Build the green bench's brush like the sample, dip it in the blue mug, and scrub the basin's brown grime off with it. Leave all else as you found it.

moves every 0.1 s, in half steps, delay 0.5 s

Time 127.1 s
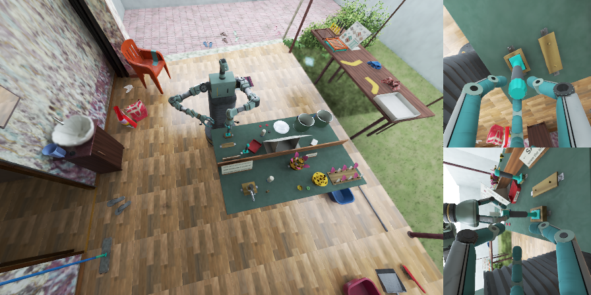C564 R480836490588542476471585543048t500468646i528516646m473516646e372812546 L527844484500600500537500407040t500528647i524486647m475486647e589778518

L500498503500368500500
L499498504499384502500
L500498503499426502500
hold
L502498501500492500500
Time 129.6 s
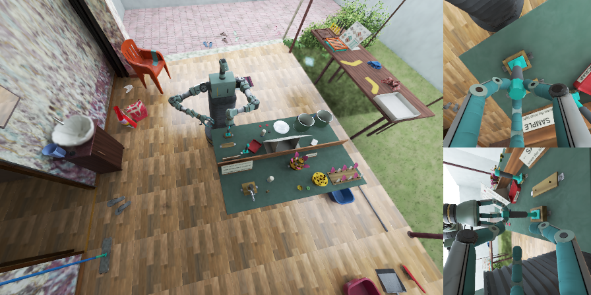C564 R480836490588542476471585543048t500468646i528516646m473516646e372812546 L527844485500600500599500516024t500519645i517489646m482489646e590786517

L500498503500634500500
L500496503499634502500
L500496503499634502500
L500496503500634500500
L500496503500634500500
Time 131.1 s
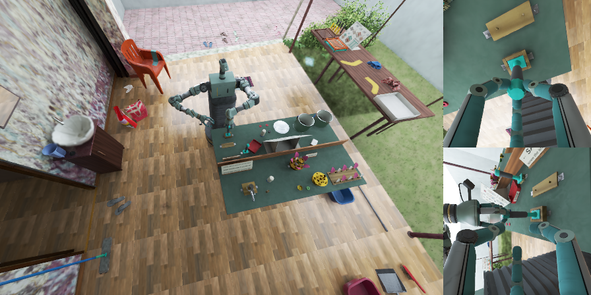C564 R480837490588542476471585543048t500468646i528516646m473516646e372812546 L526845484500600500401500488024t500519645i517490646m482489646e586770518

L502496504500634500500
L502496504502634501500
L502496504502634501500
L503498502500618500500
L502498504500576500500
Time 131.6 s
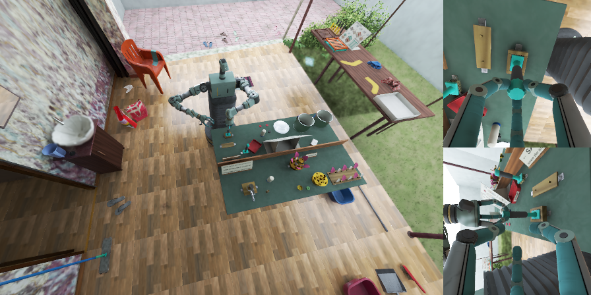C564 R480836490588542476471585543048t500468646i528516646m473516646e372812546 L526845484500600500431501572024t500519645i517490646m482489646e586768519

hold
hold
hold
Lt500474485i465519473m534521474
Lt500488495i483509492m516510492
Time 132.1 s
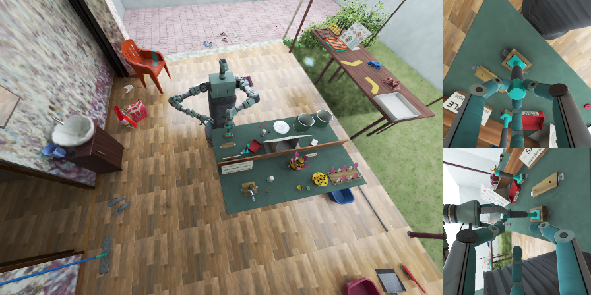C564 R480837490588542476471585543048t500468646i528516646m473516646e372812546 L527845485500600500521500598024t500519645i517490646m482489646e585766519

Lt500501500i500500501m500500501
Lt500502500i502499500m499499500
Lt500502499i502499499m498499499
Lt500503499i503499499m498498499
Lt500506500i505497500m496497500
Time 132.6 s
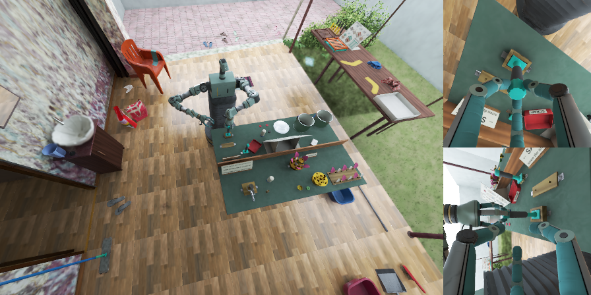C564 R480836490588542476471585543048t500468646i528516646m473516646e372812546 L527845485500600500528500596024t500519645i517489646m482489646e585766519

Lt500505501
Lm498499500
L503496502500480500500m499500500
L502496501500454500500
L502498501500418500500
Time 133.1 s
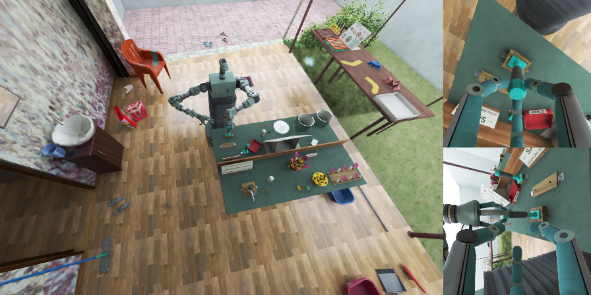C564 R480837490588542476471585543048t500468646i528516646m473516646e372812546 L527845485500600500528500596035t500525645i522487646m478487646e585766519

L500498503500392500500t500501500
L500498503500374500500e501516496
L500498503500368500500
L502498501498366499500
L503496502498366499500
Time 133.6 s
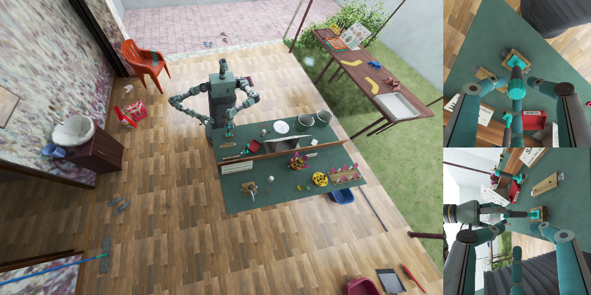C564 R480836490588542476471585543048t500468646i528516646m473516646e372812546 L527845485500600500512500599040t500528646i525485647m476486646e585766519

L503496502500366500500
L502498504500368500500
L502498501500368500500
L502498501500368500500
L502498501497366500500
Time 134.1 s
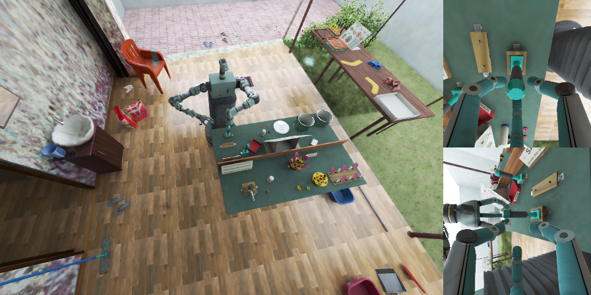C564 R480836490588542476471585543048t500468646i528516646m473516646e372812546 L526845484500600500425500567041t500529646i525485647m476486646e586768519

L503498502498366499500
L502498504500366500500e503524495
L503498502500366500500
L502498504500366500500
L502496504500366500500
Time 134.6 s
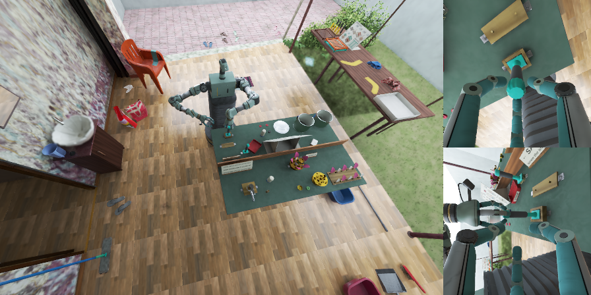C564 R480836490588542476471585543048t500468646i528516646m473516646e372812546 L527845484500600500408500462041t500529646i525485647m476486646e587771518

L500498503500368500500
L502498504500368500500
L503498502498366499500
L502498504498366499500
L502498504498366499500
